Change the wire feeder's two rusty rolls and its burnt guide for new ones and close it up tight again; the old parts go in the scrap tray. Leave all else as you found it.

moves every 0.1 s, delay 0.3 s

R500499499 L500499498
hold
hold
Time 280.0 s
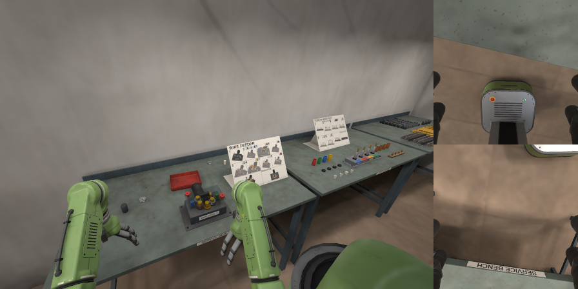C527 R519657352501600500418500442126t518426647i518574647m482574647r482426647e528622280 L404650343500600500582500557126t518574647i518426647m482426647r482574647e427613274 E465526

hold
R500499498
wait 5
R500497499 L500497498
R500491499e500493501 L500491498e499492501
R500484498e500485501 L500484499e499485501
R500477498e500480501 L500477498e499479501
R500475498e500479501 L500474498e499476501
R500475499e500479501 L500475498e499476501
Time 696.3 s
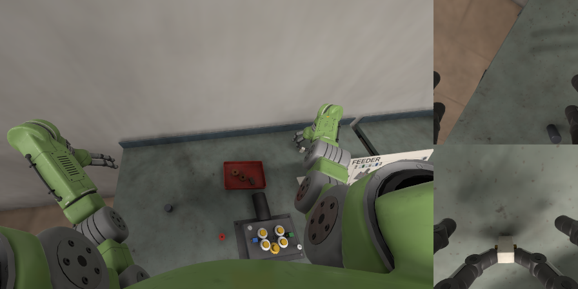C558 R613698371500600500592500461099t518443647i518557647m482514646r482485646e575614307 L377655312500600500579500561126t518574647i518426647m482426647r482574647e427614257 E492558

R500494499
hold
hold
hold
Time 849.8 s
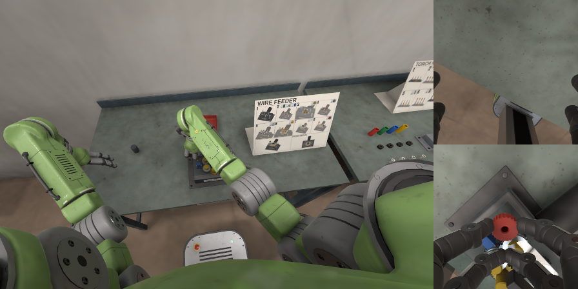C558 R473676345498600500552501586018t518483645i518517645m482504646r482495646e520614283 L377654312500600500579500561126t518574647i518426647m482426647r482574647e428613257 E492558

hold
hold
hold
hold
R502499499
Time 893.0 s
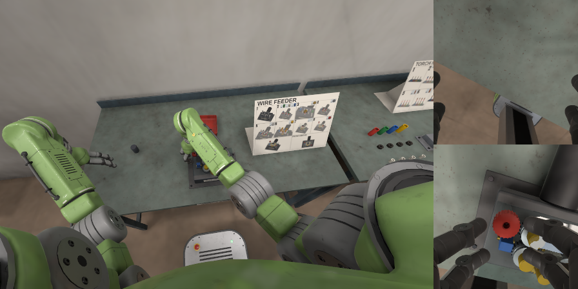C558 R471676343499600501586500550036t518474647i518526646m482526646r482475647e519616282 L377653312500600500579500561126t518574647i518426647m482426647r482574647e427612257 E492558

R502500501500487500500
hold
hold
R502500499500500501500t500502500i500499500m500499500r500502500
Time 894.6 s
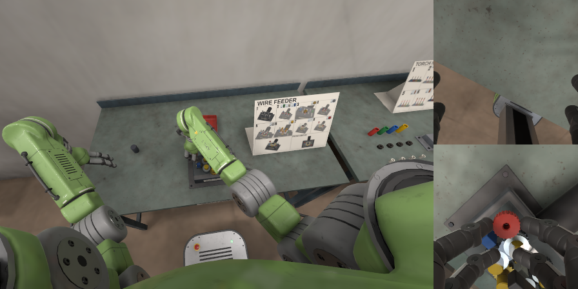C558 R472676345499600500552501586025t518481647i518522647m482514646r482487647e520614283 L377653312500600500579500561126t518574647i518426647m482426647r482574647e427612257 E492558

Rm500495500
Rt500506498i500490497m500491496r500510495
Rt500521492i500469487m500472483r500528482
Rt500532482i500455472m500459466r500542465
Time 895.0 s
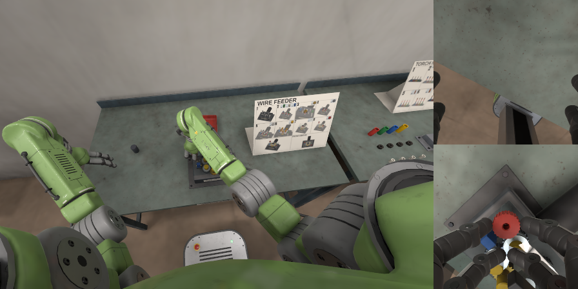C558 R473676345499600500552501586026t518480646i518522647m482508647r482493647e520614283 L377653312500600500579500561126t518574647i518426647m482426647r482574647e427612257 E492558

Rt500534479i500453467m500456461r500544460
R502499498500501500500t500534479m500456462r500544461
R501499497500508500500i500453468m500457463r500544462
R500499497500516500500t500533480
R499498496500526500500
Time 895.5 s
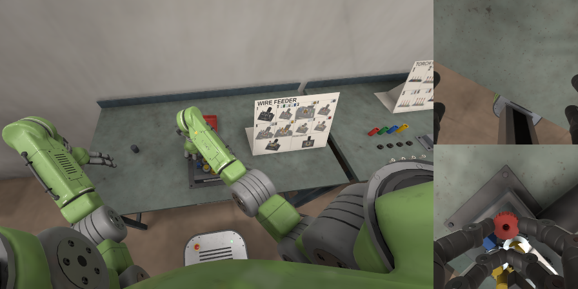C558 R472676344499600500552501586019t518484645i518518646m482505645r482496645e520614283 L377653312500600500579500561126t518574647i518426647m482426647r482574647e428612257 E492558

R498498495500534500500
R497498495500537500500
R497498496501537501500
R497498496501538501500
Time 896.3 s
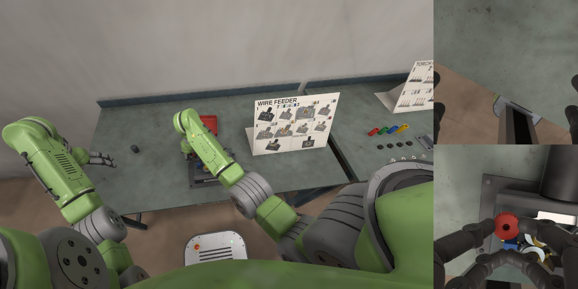C558 R470676343499600501597500525019t518484645i518519646m482505645r482496645e519618282 L377653312500600500579500561126t518574647i518426647m482426647r482574647e428612257 E492558

R495499500500538501500
R496499500500538500500
R496498501500538500500
R496498502500538500500
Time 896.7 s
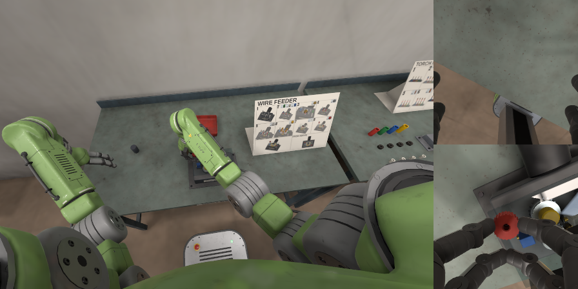C558 R468676343500600501595500470019t518484645i518518646m482505645r482496645e517619283 L377653312500600500579500561126t518574647i518426647m482426647r482574647e428612256 E492558

R497498502500538500500
R497498502501537500500
R498499503501538500500
R499499503500538501500
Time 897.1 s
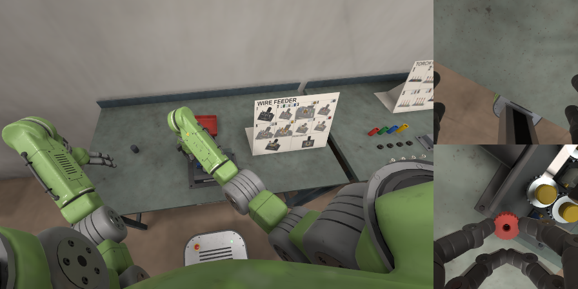C558 R466677344501600501564500423019t518484645i518519646m482505645r482496645e515620285 L377653312500600500579500561126t518574647i518426647m482426647r482574647e427612257 E492558

R499498503500538501500
R500499504500538500500
R500499504500538500500
R501498504500538500500
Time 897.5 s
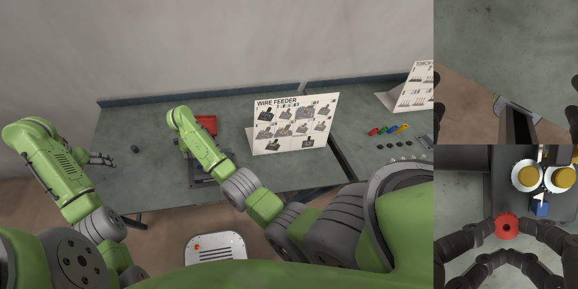C558 R465677347501600501514501401019t518484645i518518646m482505645r482496645e514622287 L377653312500600500579500561126t518574647i518426647m482426647r482574647e427612257 E492558

R502498504500537501500
R502498504501538501500
R503497504501538500500
R504498504500538500500
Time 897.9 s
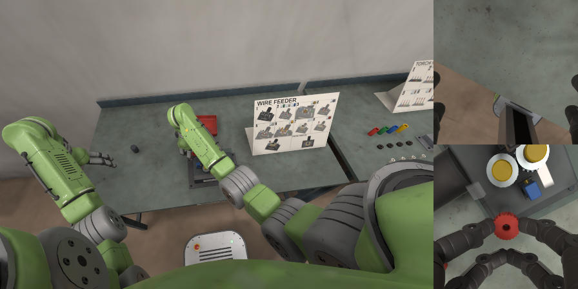C558 R466677349502600500460500409019t518484645i518518646m482505645r482496645e513622289 L377653312500600500579500561126t518574647i518426647m482426647r482574647e427612257 E492558

R504498503500538500500
R504498503500538500500
R505498503501538500500
R505498502501538500500
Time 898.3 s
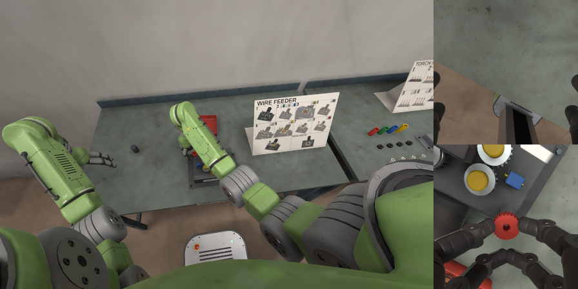C558 R467677351501600499417500444019t518484645i518518646m482505645r482496645e513624290 L377653312500600500579500561126t518574647i518426647m482426647r482574647e427612257 E492558

R505498502501538500500
R505499501500537500500
R505499500500537500500
R505498499501538500500
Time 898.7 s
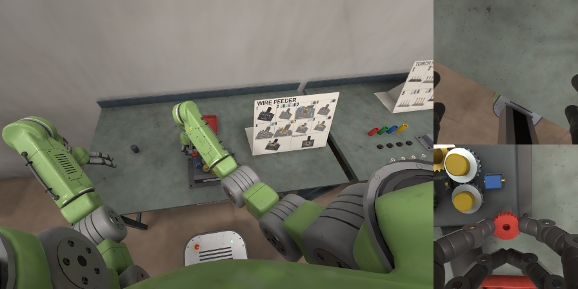C558 R469677351501600498400501496019t518484645i518518646m482505645r482496645e514625291 L377653312500600500579500561126t518574647i518426647m482426647r482574647e427612258 E492558

R505498498501539500500
R506499498501538500500
R506499497501538500500
R505499497500538500500
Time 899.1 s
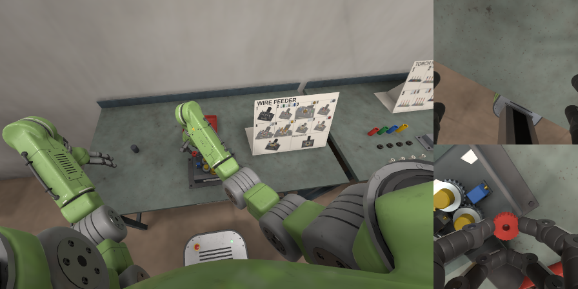C558 R471677351500600498413501549019t518484645i518518646m482505645r482496645e516628290 L377653312500600500579500561126t518574647i518426647m482426647r482574647e427612258 E492558

R504499497500537500500
R504499497500530500500
R503499498501522500500
R502499499501512500500
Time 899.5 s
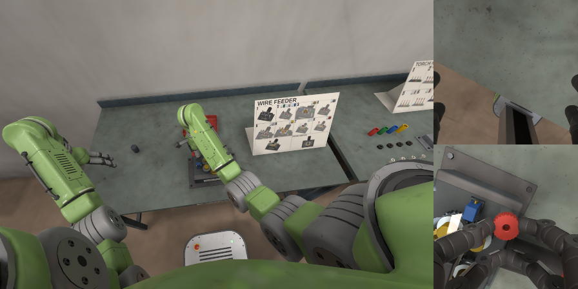C558 R473677349499600499452501588019t518484645i518518645m482505645r482496645e518630288 L377653312500600500579500561126t518574647i518426647m482426647r482574647e428612258 E492558

R502498500500505500500
hold
hold
Rt500526487i500462479m500465475r500536474
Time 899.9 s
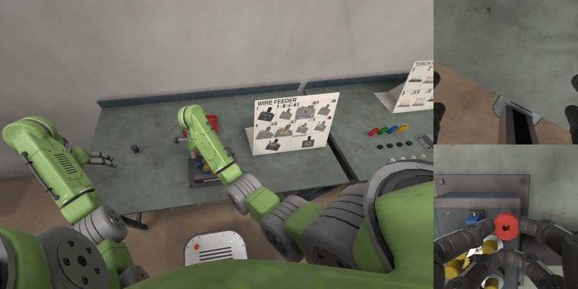C558 R473677347499600499483501599019t518484645i518518646m482505645r482496645e518631287 L377653312500600500579500561126t518574647i518426647m482426647r482574647e428612258 E492558

Rt500509496i500486495m500486493r500514493
Rt500499500i500500501m500500501r500500501
Rt500499500i500501500m500501500r500499500
Rt500500499i500502499m500501499r500499499
Rt500500499i500502500m500501499r500499499
Rt500496500i500506500m500506500r500494500
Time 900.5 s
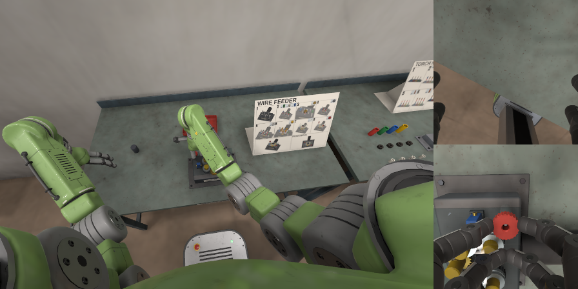C558 R473677348499600499485501599021t518481646i518519646m482506646r482495646e518631287 L377653312500600500579500561126t518574647i518426647m482426647r482574647e428612257 E492558

Rt500490501i500508501m500516501r500484501
Rt500490501i500506501m500516501r500483501
R501500499t500495500i500502500r500487500
Rt500501500i500499500
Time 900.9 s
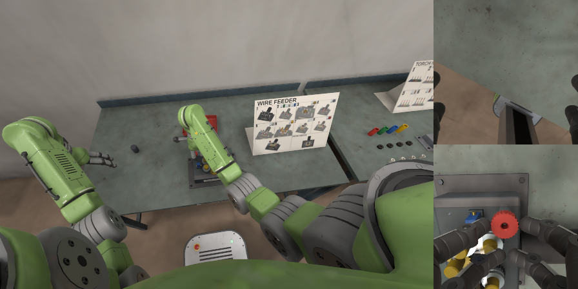C558 R473676348499600499485501599030t518477646i518523646m482511646r482490646e518631287 L377653312500600500579500561126t518574647i518426647m482426647r482574647e428612257 E492558

Rt500504500r500497500
R501499499500499500500m500501500
R501499500500492500500m500501500
R501499501500484500500
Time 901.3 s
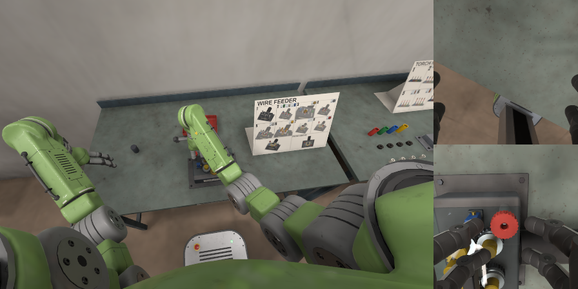C558 R473677348499600499485501599039t518471646i518527647m482525647r482475646e518631287 L377653312500600500579500561126t518574647i518426647m482426647r482574647e427612257 E492558

R500498503500474500500
R499498504501467501500
R498498504501464501500e498491504
R498499503500463500500
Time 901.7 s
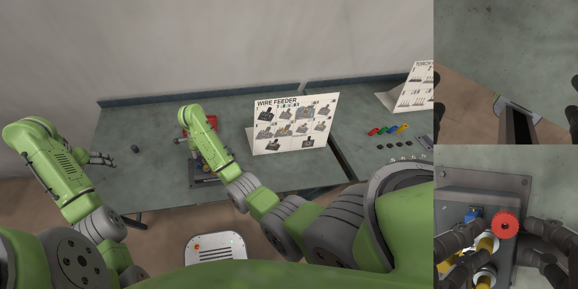C558 R473677348499600499468501595036t518474646i518526647m482526647r482475647e518631287 L377653312500600500579500561126t518574647i518426647m482426647r482574647e427612257 E492558

R497499503500463500500
R496500503500463500500
R496500502500463500500
R496499501500463500500
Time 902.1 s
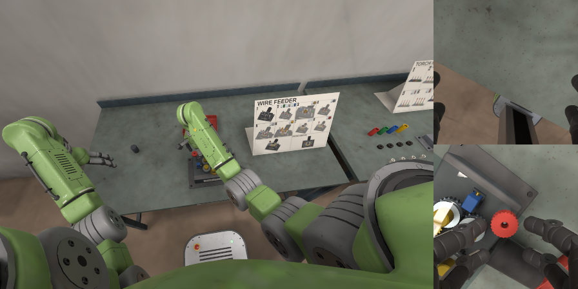C558 R472676350500600499424501565036t518474646i518526647m482526647r482475647e517627289 L377653312500600500579500561126t518574647i518426647m482426647r482574647e427612257 E492558

R495499500500463500500
R495499499500463501500
R495499498500463501500
R496499498500463500500
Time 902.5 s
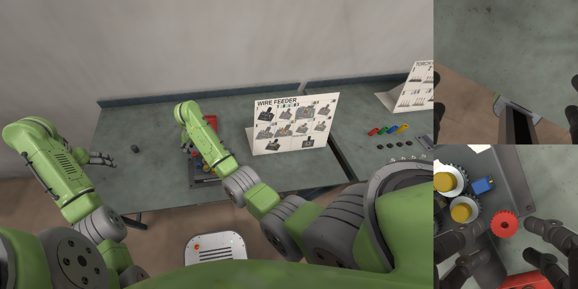C558 R470676351501600498401501514036t518474646i518526647m482526647r482475647e515625290 L377653312500600500579500561126t518574647i518426647m482426647r482574647e428612257 E492558

R496498497501463500500
R496499496501463500500
R497500495500463500500
R498499495500464500500
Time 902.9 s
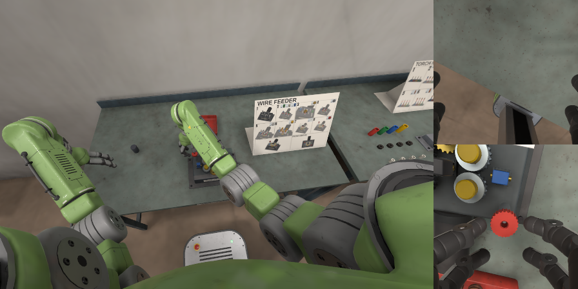C558 R467676351501600499409501459036t518474646i518526647m482526647r482475647e514623291 L377653312500600500579500561126t518574647i518426647m482426647r482574647e428612257 E492558

R499499495500464500500
R499499494500463500500
R499500494500463500500
R500500493500463500500
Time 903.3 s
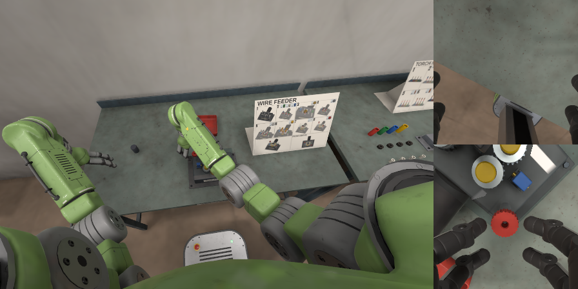C558 R466676350502600500444501417036t518474646i518526647m482526647r482475647e513622290 L377653312500600500579500561126t518574647i518426647m482426647r482574647e428612257 E492558

R501500493500463500500
R501499494500463501500
R502499494500463500500
R503498494500463500500
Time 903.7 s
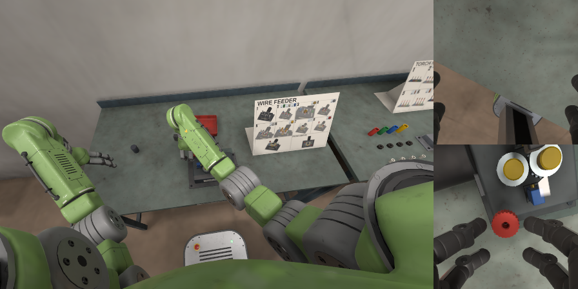C558 R465676347502600501496501400036t518474646i518526647m482526647r482475647e513621288 L377653312500600500579500561126t518574647i518426647m482426647r482574647e428612257 E492558

R504499494500463500500
R504499494500463500500
R505500494500463500500
R505500495500464500500
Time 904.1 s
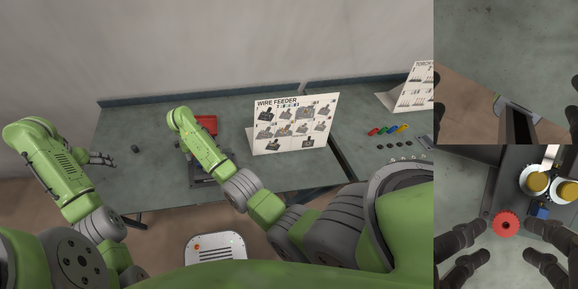C558 R465676345501600501550501413036t518474646i518526647m482526647r482475647e515621286 L377653312500600500579500561126t518574647i518426647m482426647r482574647e428612257 E492558

R506500496500464500500
R506499497500463500500
R507499498500463500500
R508500498500463500500e504493498
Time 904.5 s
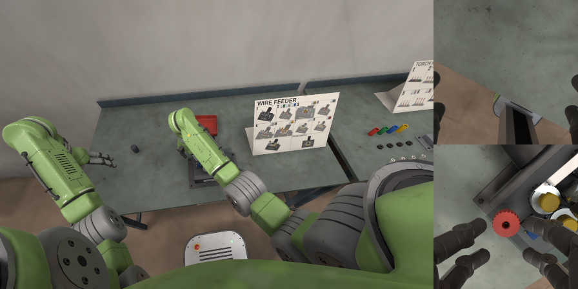C558 R467676343500600502588501453036t518474646i518526647m482526647r482475647e516620284 L377653312500600500579500561126t518574647i518426647m482426647r482574647e427612257 E492558

R507499499500463500500
R507499500500463500500
R507499501500463500500
R507500502500463500500
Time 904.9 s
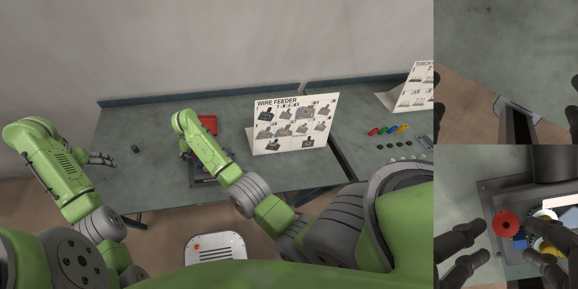C558 R469676343499600501600500507036t518474646i518526647m482526647r482475647e518618282 L377653312500600500579500561126t518574647i518426647m482426647r482574647e427612257 E492558

R506499503500463500500
R506500503500465500500
R505499502500471500500
R503499501500479500500
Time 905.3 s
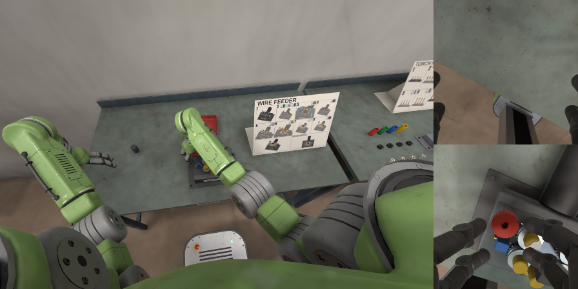C558 R472676344499600501581500559036t518474646i518526647m482526647r482475647e520616282 L377653312500600500579500561126t518574647i518426647m482426647r482574647e427612257 E492558

R502499500500489500500
hold
hold
R501500499500500500500t500502500i500497500m500497500r500503500
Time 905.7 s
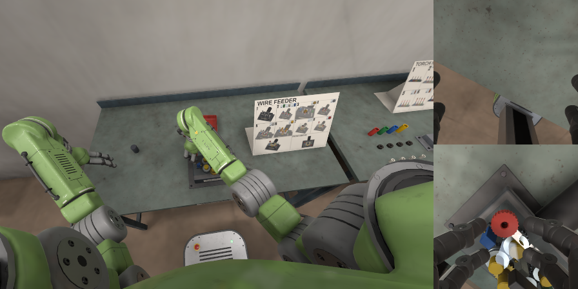C558 R473676345499600500553500585036t518474646i518526647m482526647r482475647e520614283 L377653312500600500579500561126t518574647i518426647m482426647r482574647e427612257 E492558

R501500498t500504500i500495500m500495500r500505500
R501500498t500504500i500495500m500495500r500505500
Rt500504500i500495500m500495500r500505500
Rt500504500i500495500m500495500r500505500
Rt500504500i500495500m500495500r500505500
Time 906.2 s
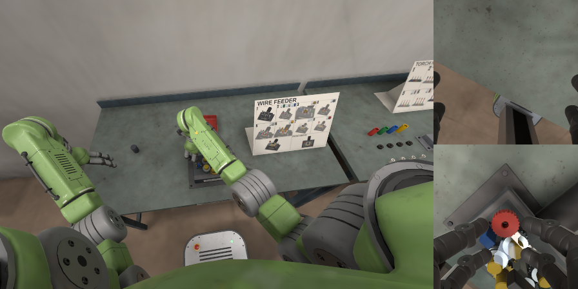C558 R473676344499600500552500586030t518477646i518523647m482523647r482478647e520614283 L377653312500600500579500561126t518574647i518426647m482426647r482574647e427612257 E492558

Rt500504500i500500499m500495500r500505500
Rt500499500i500501499m500495500r500505500
Rm500495500r500505500
Rm500495500r500505500
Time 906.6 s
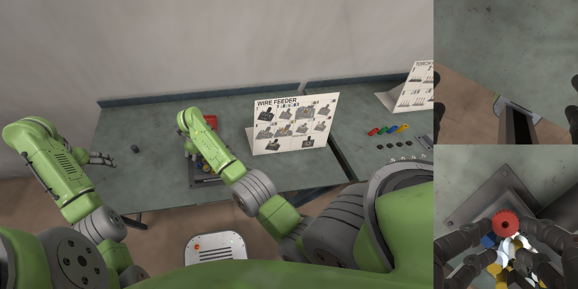C558 R473676344499600500552500586024t518480647i518520647m482517647r482483647e520614283 L377653312500600500579500561126t518574647i518426647m482426647r482574647e427612257 E492558

Rm500495500r500505500
Rm500495500r500505500
Rm500495500r500505500
Rt500501500i500499500m500498499r500502499
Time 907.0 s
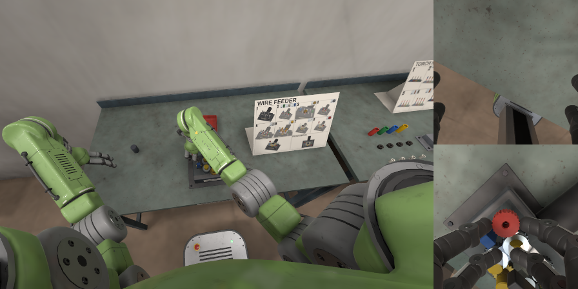C558 R473677344499600500552500586026t518479646i518521646m482511647r482489647e520614283 L377653312500600500579500561126t518574647i518426647m482426647r482574647e427612257 E492558

Rt500515494i500479492m500480489r500520489
Rt500502500i500499500m500497500r500503500
Rt500506498i500491497m500491496r500509496
Rt500519492i500472487m500472483r500528483
R501499499500501500500t500532482i500456472m500458465r500542465
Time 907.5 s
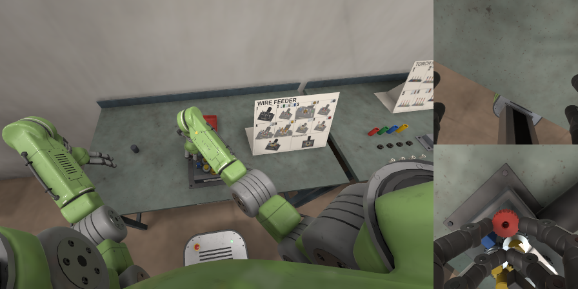C558 R473677344499600500552500586023t518481646i518520646m482506647r482494647e520614283 L377653312500600500579500561126t518574647i518426647m482426647r482574647e427612257 E492558

R501499498500507500500t500534480i500453468m500456461r500544461
R500499497500515500500t500534479m500456461r500544461
R499499496500525501500m500456462r500544462
R498499495501532501500t501534480
R498499496501535500500t501533480
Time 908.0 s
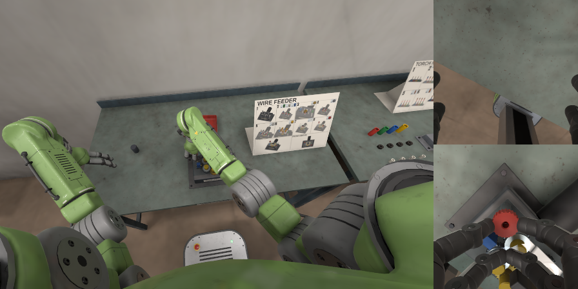C558 R473677344499600500558501581019t518483645i518518645m482505645r482496645e520614283 L377653312500600500579500561126t518574647i518426647m482426647r482574647e427612257 E492558

R497499497500535500500
R496499498500535500500
R496499498500535500500
R496499499500536500500
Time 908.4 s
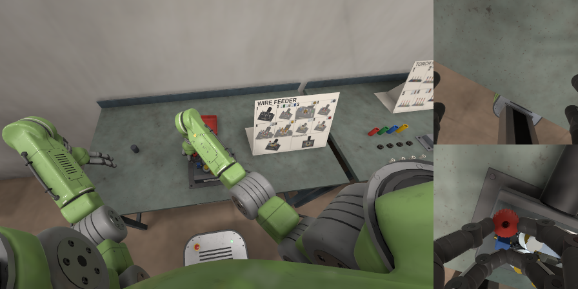C558 R471677343499600501589500546019t519483645i518518645m482505645r482496645e520617282 L377653312500600500579500561126t518574647i518426647m482426647r482574647e428612257 E492558

R496499500500536500500
R496499501500535500500
R497499501501535500500
R497498502501536500500
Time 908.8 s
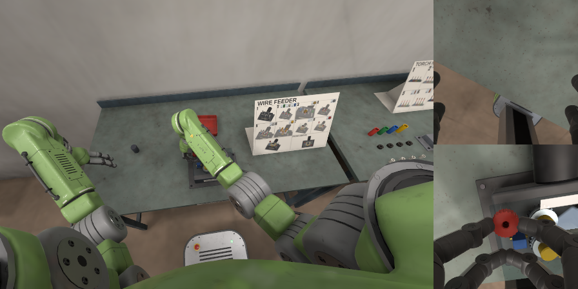C558 R469677343500600501600500494019t519483645i518518645m482505645r482496645e518618282 L377653312500600500579500561126t518574647i518426647m482426647r482574647e428612257 E492558

R497498503500536501500
R498498503500535501500
R498498503501535500500
R498498504500536500500
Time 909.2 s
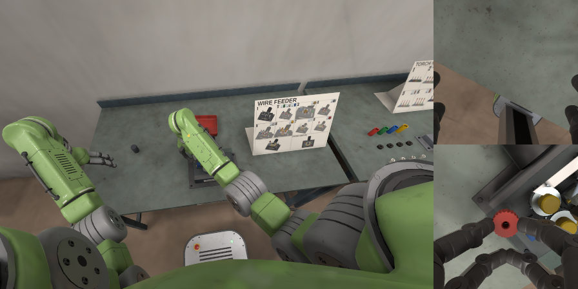C558 R467677343501600501583500445019t519483645i518518645m482505645r482496645e517620284 L378653312500600500579500561126t518574647i518426647m482426647r482574647e428612257 E492558

R499498504500536500500
R500498504501535500500
R501498504501535500500
R502498504500536500500
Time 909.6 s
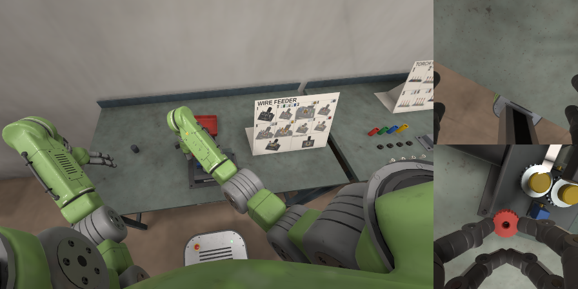C558 R465677345501600500544500410019t519483645i518518645m482505645r482496645e515621286 L377653312500600500579500561126t518574647i518426647m482426647r482574647e428612257 E492558

R502498504500536500500
R503498504500535500500
R503498503500535500500
R503498503500536500500
